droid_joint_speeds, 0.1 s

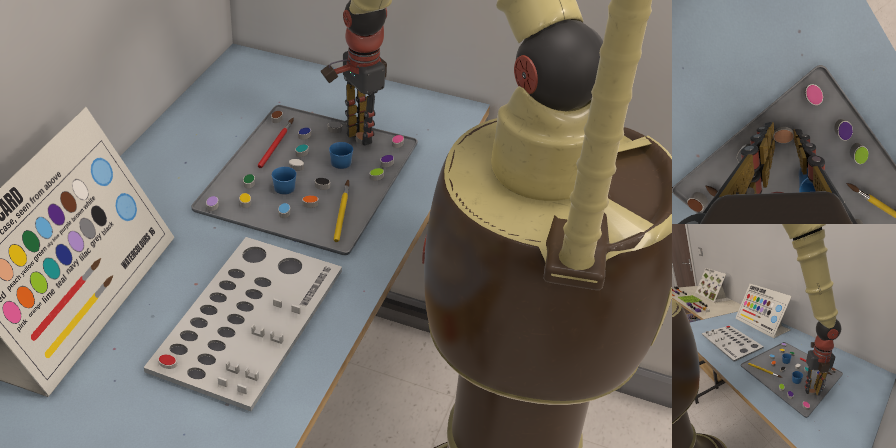R joints 51 49 34 72 0 25 85, 413 -480 32, 0 0 -100, -69 73 0, 30. Torso joints 385. Base. Camera 63 1256 1284, 17 -74 -65, -97 -23 1

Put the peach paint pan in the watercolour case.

[-0.02, -0.20, 0.01, 0.14, 0.00, 0.06, 0.02, 0.80, 0.000, 0.000, 0.000, 0.00]
